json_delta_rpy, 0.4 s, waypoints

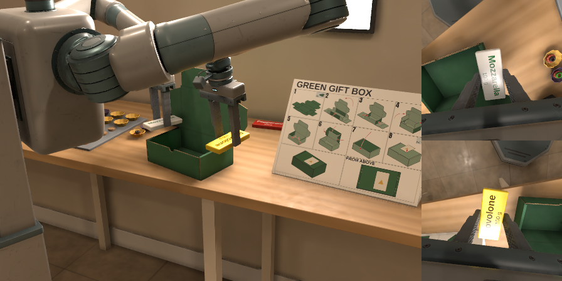R 460 -155 161, 14 1 -99, -8 100 0, 54. L 467 191 123, 3 1 -100, 2 100 1, 54. Base. Camera -319 -1066 633, 58 73 -37, 78 -63 -3

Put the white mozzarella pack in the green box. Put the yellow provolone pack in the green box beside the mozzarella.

{"right": {"position": {"x": -1.0, "y": -1.7, "z": 0.0}, "rotation": {"roll": 0.2, "pitch": 0.1, "yaw": 0.2}, "grip": 0.40}, "left": {"position": {"x": 16.1, "y": -77.6, "z": -46.2}, "rotation": {"roll": -0.5, "pitch": 0.1, "yaw": 11.2}, "grip": 0.40}, "base": {"forward": 0.1, "left": -0.1, "turn_left": 0.0}}
